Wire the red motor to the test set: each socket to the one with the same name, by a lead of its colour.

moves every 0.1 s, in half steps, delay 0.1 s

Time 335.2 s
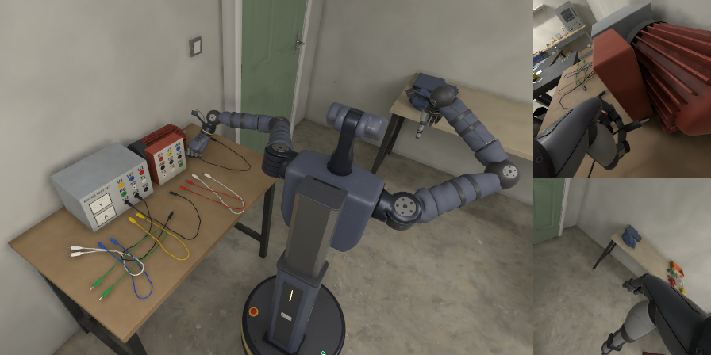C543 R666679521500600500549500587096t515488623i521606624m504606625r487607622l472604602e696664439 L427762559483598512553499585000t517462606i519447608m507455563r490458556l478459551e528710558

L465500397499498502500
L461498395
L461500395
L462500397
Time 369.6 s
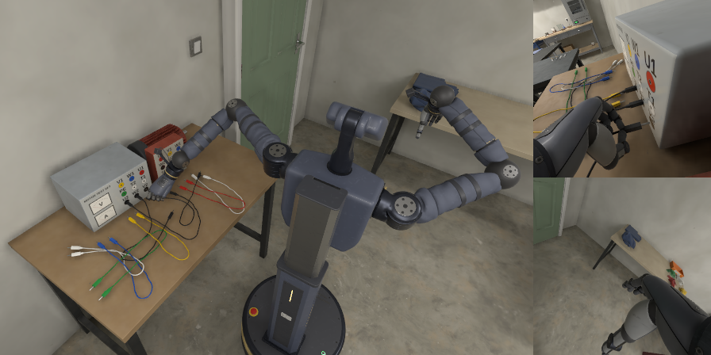C543 R666679521500600500549500587096t515488623i521606624m504606625r487607622l472604602e696663439 L395769498468593518547499588000t517463607i519447608m506455563r490457556l478458551e481686548

hold
hold
L496500505t502489494i502510494m500500501r500500501
L492500507t503485492i503513492
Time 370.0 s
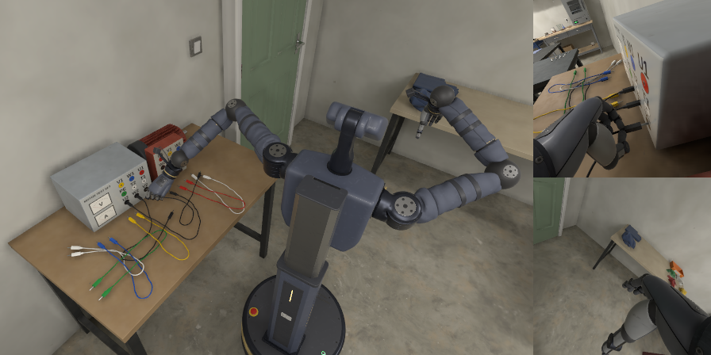C543 R666679521500600500549500587096t515488623i521606624m504606625r487607622l472604602e696663439 L394769498468593518547499588000t517463607i519447608m506455563r490457556l478458551e481686548

L490500510t503485491i503513491
L487500513t503483489i503516489m500500499
L486500514500498500500t504480487i504518487r500500499
L487502513500496500500t505478485i505520485
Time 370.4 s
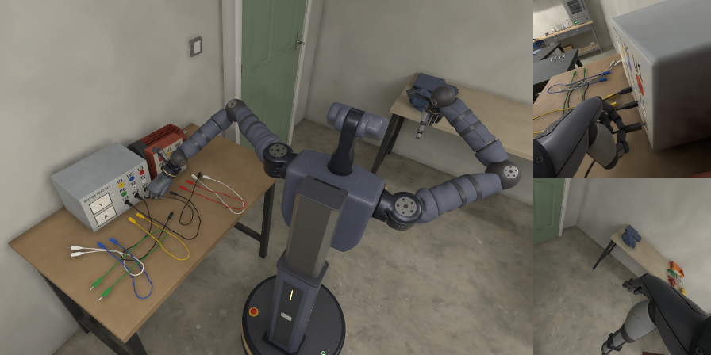C543 R666679521500600500549500587096t515488623i521606624m504606625r487607622l472604602e696663439 L393769499468593518547499588000t516462607i519447608m506455563r490457557l478458551e481687548

L485500516500496500500t505476482i505522482
L483500517t506474480i506524480
L483500517502498501500t507473478i507525478
L485500516500500503500
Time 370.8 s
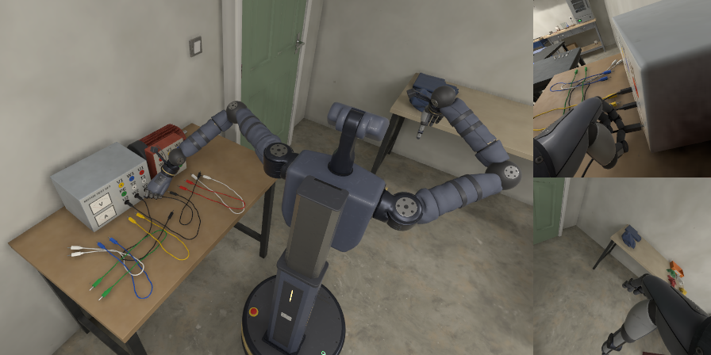C543 R666679521500600500549500587096t515488623i521606624m504606625r487607622l472604602e696663439 L392769499469593516544499590000t515461606i519446608m506455562r490457556l478458551e481690549

hold
hold
L486498517
L487498520
